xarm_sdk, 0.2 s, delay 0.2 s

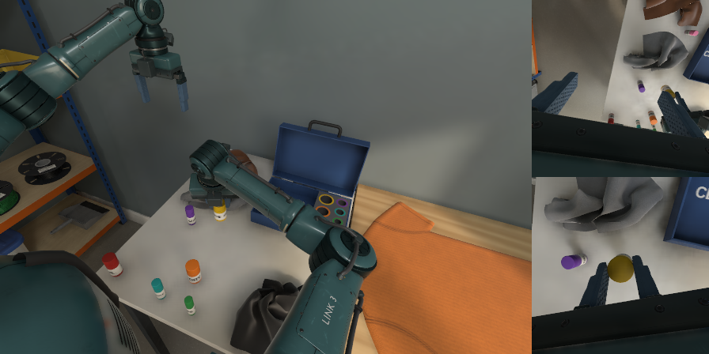R 496 30 105, 31 14 -94, 41 -91 0, 33. L 595 229 309, 0 0 -100, 0 -100 0, 110. Base. Camera 78 -235 605, 73 24 -64, 35 -93 5
right.set_servo_cartesian([496.1, 30.2, 104.6, -180.0, -20.2, 24.4])
right.set_gripper_position(254)
left.set_servo_cartesian([594.7, 229.2, 309.1, 180.0, 0.0, 0.0])
left.set_gripper_position(850)
base.move(0.0, 0.0, 0.0)

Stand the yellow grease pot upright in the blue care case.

right.set_servo_cartesian([532.9, -18.7, 133.8, -180.4, -19.9, 19.6])
right.set_gripper_position(225)
left.set_servo_cartesian([594.5, 229.2, 309.1, 180.0, 0.0, 0.0])
base.move(-0.1, 0.2, 0.0)
